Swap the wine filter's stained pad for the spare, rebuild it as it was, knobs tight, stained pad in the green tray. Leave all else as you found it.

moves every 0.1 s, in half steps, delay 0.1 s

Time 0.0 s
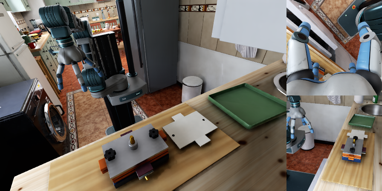C536 R423572392500600500589500545160t500407658i593500658m500593658r407500658e415530461

hold
R500494500
R500480500e500482500
R500466500e500464500
R500458500e500456500
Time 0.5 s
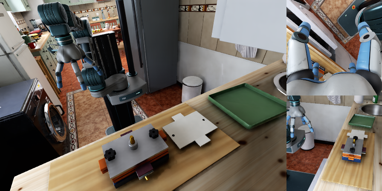C536 R423569392500600500589500545160t500407658i593500658m500593658r407500658e415528460

R500462500e499458502
R500474500e499470502
hold
hold
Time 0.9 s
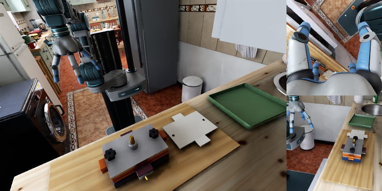C536 R423563392500600500589500545160t500407658i593500658m500593658r407500658e415520461

hold
hold
hold
B506500500
B519500498
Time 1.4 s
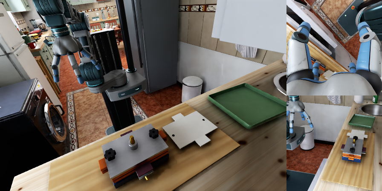C536 R423563392500600500589500545160t500407658i593500658m500593658r407500658e415520461

B534500497
B546500496
B553500496
B554500495
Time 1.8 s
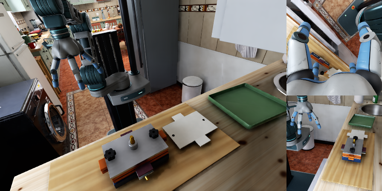C536 R430563378500600500589500545160t500407658i593500658m500593658r407500658e421520449

B550500495
B542500496
B531500498
B516500499
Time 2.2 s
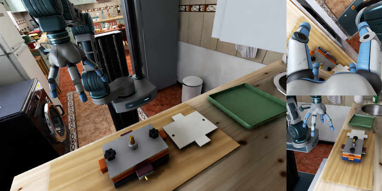C536 R438563359500600500590500544160t500407658i593500658m500593658r407500658e431520429

hold
hold
hold
hold
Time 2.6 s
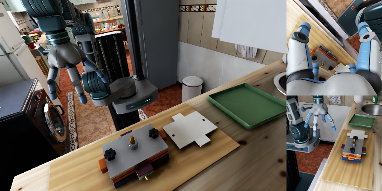C536 R438563358500600500590500543160t500407658i593500658m500593658r407500658e432520426

hold
hold
hold
R508504496500518500500t500502500i498500500m500498500r502500500
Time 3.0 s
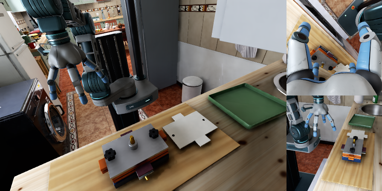C536 R438563357500600500590500544160t500407658i593500658m500593658r407500658e432520426

R518508491500542500500t500512500i488500500m500488500r512500500
R532514483500572500500
R545520477500596500500t500511500i489500500m500489500r511500500
R552524475500610500500t500511499i490500499m500490499r510500499
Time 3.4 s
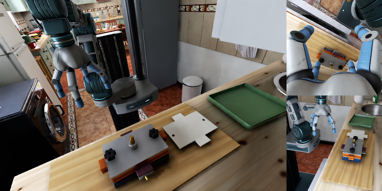C536 R443565355500600500600500505146t500418658i583500658m500583658r417500658e434520424

R552524475500614500500t500511500i489500500m500489500r511500500
R549522475500614500500t500511500i489500500m500489500r511500500
R549522475500614500500t500512500i489500500m500489500r511500500
R552522475500614500500t500511500i489500500m500489500r511500500
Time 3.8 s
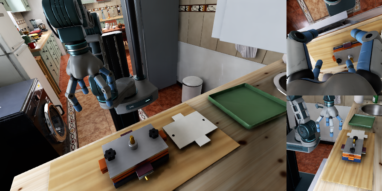C536 R454570350500600500571501429121t500431658i571500658m500571658r429500658e442521420

R552522475498614499500t500511500i489500500m500489500r511500500
R550522477498614499500t500512500i489500500m500489500r511500500
R549520475500614500500t500512500i489500500m500489500r511500500
R549518475499612502500t500512500i488500500m500488500r512500500e551494479
